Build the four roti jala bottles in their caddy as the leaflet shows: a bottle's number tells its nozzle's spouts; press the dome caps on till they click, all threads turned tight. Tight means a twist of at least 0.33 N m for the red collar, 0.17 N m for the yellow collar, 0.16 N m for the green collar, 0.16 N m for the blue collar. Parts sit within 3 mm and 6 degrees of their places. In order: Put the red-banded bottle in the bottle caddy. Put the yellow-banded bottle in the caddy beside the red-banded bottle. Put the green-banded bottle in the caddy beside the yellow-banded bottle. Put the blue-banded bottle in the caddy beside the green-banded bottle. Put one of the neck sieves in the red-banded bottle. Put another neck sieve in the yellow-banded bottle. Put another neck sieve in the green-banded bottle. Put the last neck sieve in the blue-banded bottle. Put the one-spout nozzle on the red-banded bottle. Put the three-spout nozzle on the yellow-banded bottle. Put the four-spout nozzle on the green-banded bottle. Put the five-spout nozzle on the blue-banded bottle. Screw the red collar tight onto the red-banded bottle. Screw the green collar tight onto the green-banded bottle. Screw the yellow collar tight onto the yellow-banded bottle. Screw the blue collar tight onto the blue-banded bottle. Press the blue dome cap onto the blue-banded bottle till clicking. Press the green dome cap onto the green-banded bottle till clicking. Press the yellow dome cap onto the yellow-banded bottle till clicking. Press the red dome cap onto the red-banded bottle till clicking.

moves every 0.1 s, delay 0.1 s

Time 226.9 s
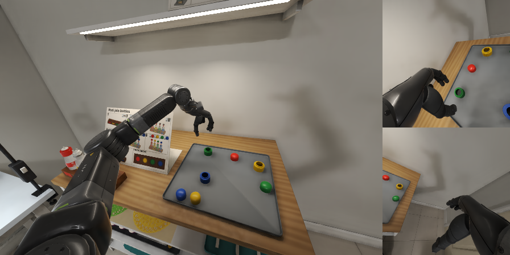C529 R593526279500600500563500578096t515488623i521606624m504606625r487607622l472604602e614526209 L508586393499600499419499441059t516490624i524416625m506417625r490460566l479461559e429563337

L510551515501502500500e510516501
L504544507501501499500
L501532502
L500516499
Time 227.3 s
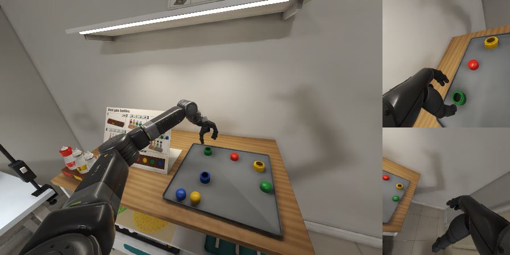C529 R593526278500600500563500578096t515488623i521606624m504606625r487607622l472604602e614526209 L513605400499600499416499445059t516490624i524416625m506417625r490460566l479461559e435569338

hold
L500499499
hold
hold
hold
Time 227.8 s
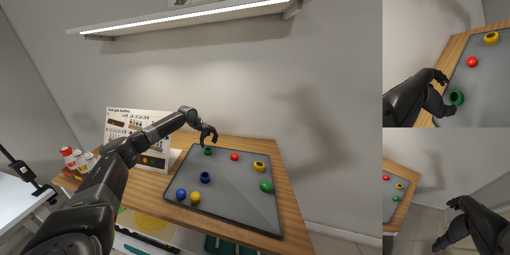C529 R593526278500600500563500578096t515488623i521606624m504606625r487607622l472604602e614526209 L514609400500600500416500445059t516490624i524416625m506417625r490460566l479461559e435571338

hold
L501497498
hold
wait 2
L499510498
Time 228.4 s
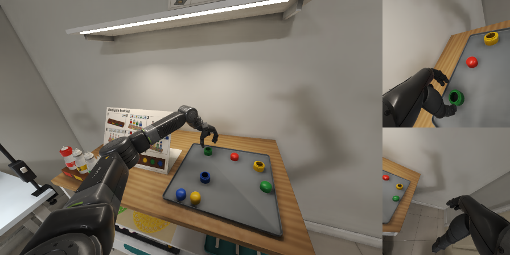C529 R593526278500600500563500578096t515488623i521606624m504606625r487607622l472604602e614526209 L514609400500600500416500445059t516490624i524416625m506417625r490460566l479461559e435571338

L498521498501500500500
L498529498
L499527499
L500518499
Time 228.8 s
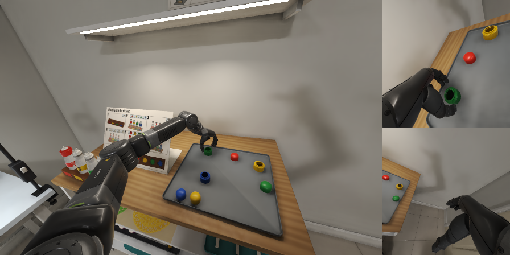C529 R593526278500600500563500578096t515488623i521606624m504606625r487607622l472604602e614526209 L513617400500600500416500445059t516490624i524416625m506417625r490460566l479461559e434573337

hold
hold
Lt499497500i500503500m500502500
Lt499491500i500508500m500508500
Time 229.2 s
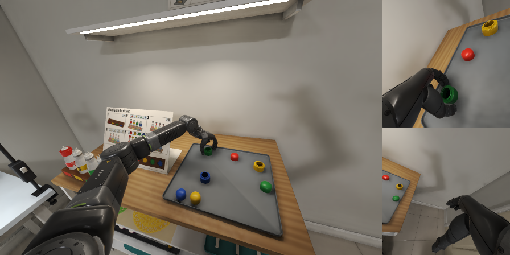C529 R593526278500600500563500578096t515488623i521606624m504606625r487607622l472604602e614526209 L513620400500600501416500445058t516490624i524416625m506417625r490460566l479461559e434575337

Lt500488500i500512500m500512500
Lt500489500i500512500m500512500
Lt500494500i500512500
Lt501490498i499503499m500503499r500500499l500500499
